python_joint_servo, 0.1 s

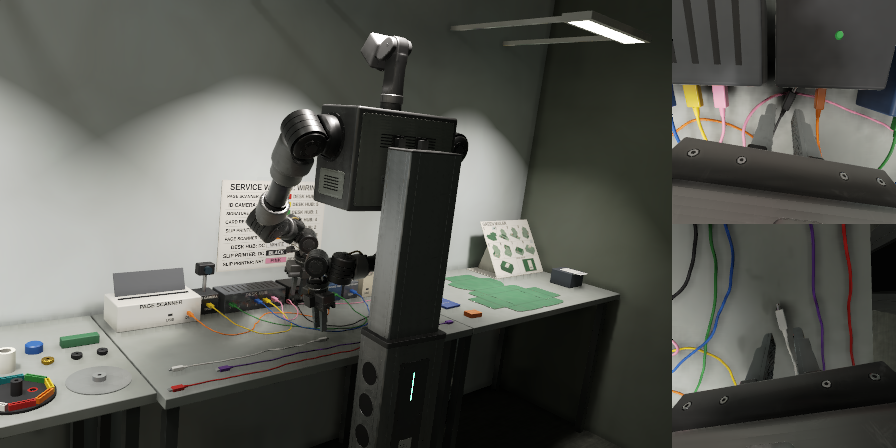R joints 9 -6 -88 86 34 -104 140, 189 68 815, 1 -18 -98, -100 -6 0, 24. L joints 39 -3 -64 59 -54 -62 106, 501 -27 823, 23 -2 -97, -12 -99 0, 21. Torso joints 918. Base. Camera -1192 1019 1436, 81 -57 -17, -56 -82 10
right.servo_j([0.162, -0.102, -1.539, 1.494, 0.594, -1.821, 2.445])
right.gripper.move(0.024)
left.servo_j([0.689, -0.049, -1.118, 1.033, -0.936, -1.074, 1.847])
left.gripper.move(0.021)
torso.move(0.918)
base.move(0.000, 0.000, 0.000)

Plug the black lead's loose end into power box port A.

left.servo_j([0.712, -0.027, -1.173, 1.038, -0.930, -0.982, 1.724])
